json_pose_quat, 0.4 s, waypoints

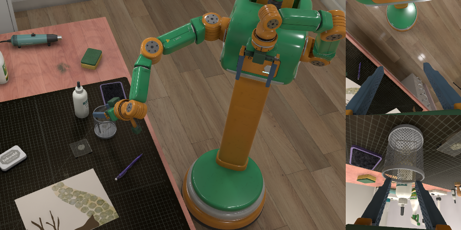R 323 -484 114, -35 -67 -65, 89 -46 0, 48. L 279 -7 393, 0 0 -100, 0 100 0, 80. Camera 1323 -13 1371, -64 -14 -76, -28 96 6
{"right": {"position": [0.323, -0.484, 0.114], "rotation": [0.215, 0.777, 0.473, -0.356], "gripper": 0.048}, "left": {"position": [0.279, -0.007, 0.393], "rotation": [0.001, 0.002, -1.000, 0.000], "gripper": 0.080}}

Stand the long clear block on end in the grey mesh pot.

{"right": {"rotation": [0.214, 0.777, 0.473, -0.356], "gripper": 0.061}}
